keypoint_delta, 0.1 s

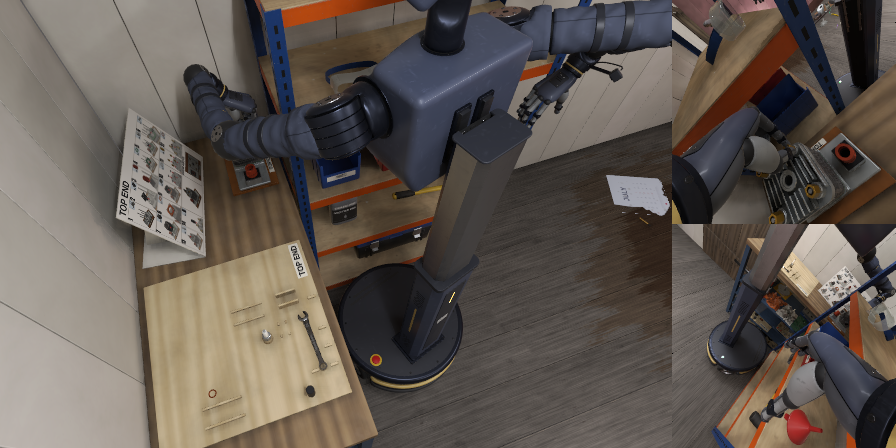R 576 893 954, 0 100 0, -88 0 -47, 96, tips 15 -12 123, 21 106 124, 4 106 125, -13 107 122, -28 104 102. L -311 947 999, 0 100 0, -99 0 -15, 0, tips 20 -40 123, 16 -56 125, 7 -45 63, -10 -43 56, -23 -42 51. Base. Camera 1135, -3 83 55, 100 4 0

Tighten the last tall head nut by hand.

R500500500t500500500i500500500m500500500r500500500 L501502499501501499501501499t502464479i509538477m499500500r500500500l501500500 B500500500
